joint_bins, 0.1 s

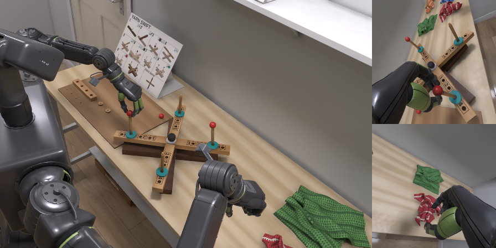R joints 69 72 -44 116 -109 89 -141, 460 -342 319, -1 0 -100, 100 -4 -1, 22, tips 15 21 124, 15 73 125, 7 44 74, -9 40 66, -21 39 59. L joints 69 83 -70 129 87 -53 -1, 377 249 201, 1 0 -100, -68 73 0, 18, tips 14 -30 125, 24 -63 125, 7 -62 124, -10 -43 56, -22 -42 51. Torso joints 451. Base. Camera 74 -659 1023, 39 63 -67, 89 -45 9

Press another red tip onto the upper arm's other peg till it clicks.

128 128 128 128 128 128 128 58 128 128 128 128 128 128 128 128 128 128 128 128 128 128 128 139 129 115 128 128 131 128 7 128 128 128 128 128 128 128 128 128 128 128 128 128 128 128 128 128 128 128
